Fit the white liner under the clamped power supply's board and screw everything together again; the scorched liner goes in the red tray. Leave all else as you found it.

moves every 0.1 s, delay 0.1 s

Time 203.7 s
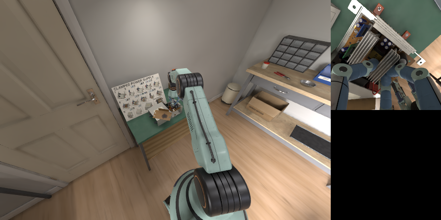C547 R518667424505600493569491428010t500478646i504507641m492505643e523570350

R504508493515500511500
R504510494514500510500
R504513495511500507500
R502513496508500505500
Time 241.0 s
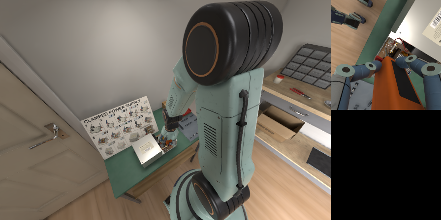C547 R503656330496600503444496583034t500484644i524513645m473516645e520515296

hold
R500508500
R500508500
hold
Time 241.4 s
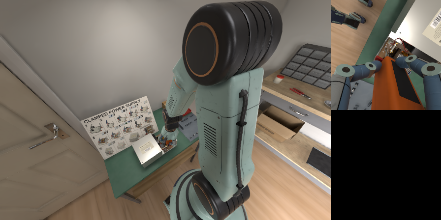C547 R503656330496600503444495583034t500484644i524513645m473516645e520515296

hold
hold
hold
hold
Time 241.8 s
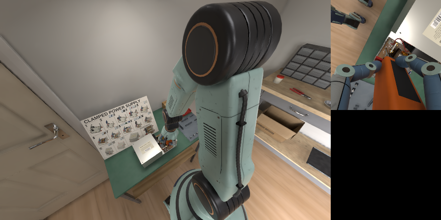C547 R503657330496600503444495583033t500485644i526510645m476519645e520515296

hold
hold
R499505497498494500500
R500504498498487500500
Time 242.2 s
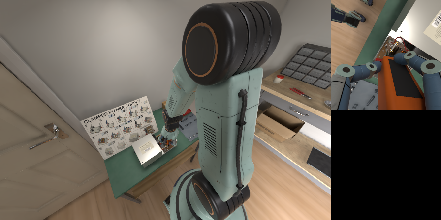C547 R503657331496600503441495581033t500486643i528507645m479522645e520515296

R500502498499486500500
R500500499499487500500t500524485m531476479
R500494500499492500500i461482475m533479478
R500488500
